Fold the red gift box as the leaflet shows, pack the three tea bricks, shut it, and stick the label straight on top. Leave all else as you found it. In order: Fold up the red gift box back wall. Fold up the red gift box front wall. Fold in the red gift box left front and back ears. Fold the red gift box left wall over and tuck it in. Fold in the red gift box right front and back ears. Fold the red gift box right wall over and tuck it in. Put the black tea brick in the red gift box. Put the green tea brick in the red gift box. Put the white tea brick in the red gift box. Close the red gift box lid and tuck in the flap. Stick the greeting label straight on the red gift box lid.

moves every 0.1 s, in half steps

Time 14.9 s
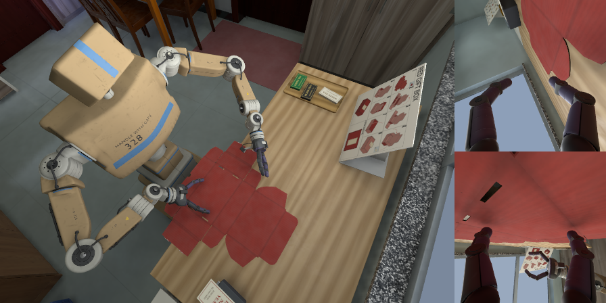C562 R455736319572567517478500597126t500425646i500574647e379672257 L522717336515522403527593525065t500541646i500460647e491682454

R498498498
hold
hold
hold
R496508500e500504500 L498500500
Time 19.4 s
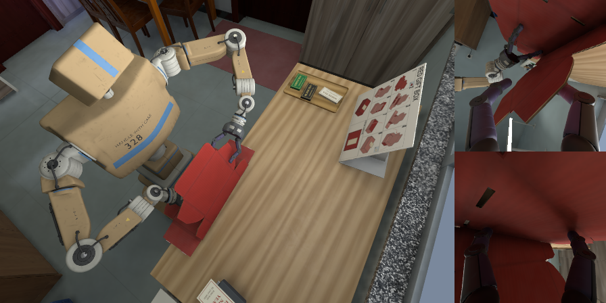C562 R455738319572567517477500597126t500426646i500574646e377674257 L480704351454539420586542471065t500541647i500460647e495656461

Rt500498500 L578462443498486538500
Ri500496502 L588472437498484542500
L590490435498476546500
L588506435500466548500t500499500
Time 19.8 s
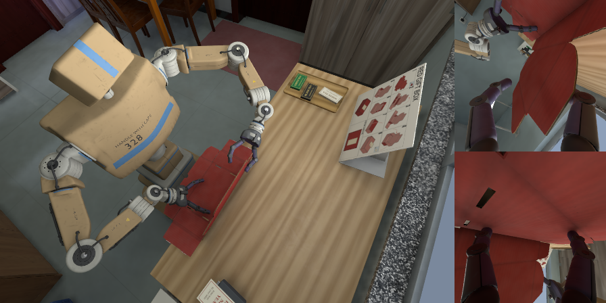C562 R455738319572567517477500597126t500425646i500574646e377674257 L498700338456524414572567482066t500542646i500460647e497662449

Rt500499499 L582520441502462548500
L580528455502462544500
L578524501500474530500
Ri500496502 L574514551500486514500t500494500i500505500
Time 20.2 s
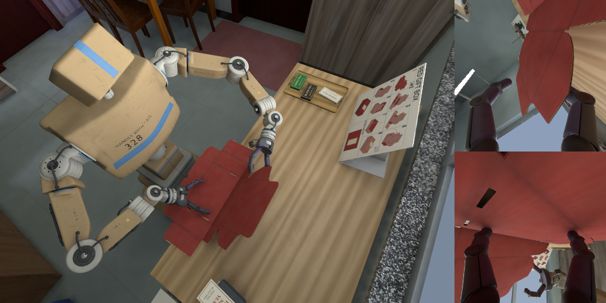C562 R455738319573567517477500597126t500425646i500574646e377674257 L515704333468515406555584495065t500541646i500460647e495673440

R498504498 L563506576500494500500t500490500
L545506574500502492500t500495500i500505500
L518506558500512474500t500494500i500505500
L490506540500524458500i500505500
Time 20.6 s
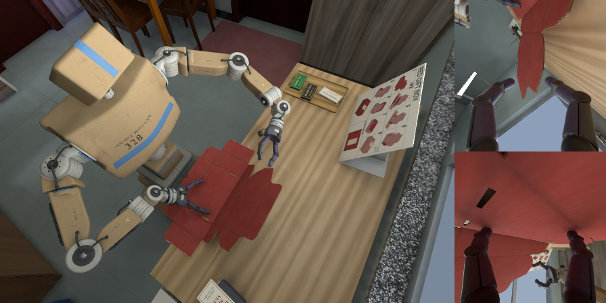C562 R455738319572567518476500597126t500425646i500574647e377674257 L523706347467519408563577493051t500533647i500466647e496672445

L472506528500530448500t500498500i500502500
Rt500501500 L466506526500532446500t500493498i500509498
L466506526502532448500t500500499i500502500
L466506526502530448500t500501500
